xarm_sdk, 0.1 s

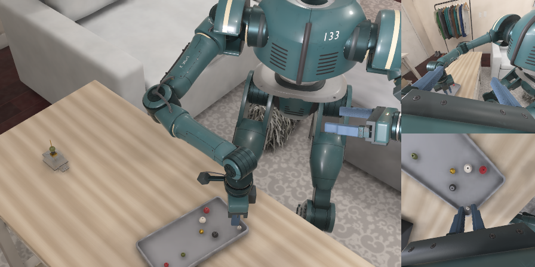R 499 -98 54, -1 -1 -100, -97 -24 1, 16. L 378 102 335, -20 -95 -24, -90 28 -33, 110. Base. Camera 1274 7 1119, -69 -18 -70, -25 97 0
right.set_servo_cartesian([499.0, -98.2, 53.9, 179.6, -0.4, -76.2])
right.set_gripper_position(124)
left.set_servo_cartesian([377.5, 102.3, 334.7, -126.0, -65.6, -158.6])
left.set_gripper_position(850)
base.move(0.0, 0.0, 0.0)

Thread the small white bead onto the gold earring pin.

right.set_servo_cartesian([499.9, -94.0, 41.9, 180.0, 0.1, -76.2])
left.set_servo_cartesian([377.4, 102.3, 334.9, -125.9, -65.6, -158.7])
base.move(0.0, 0.1, 0.0)
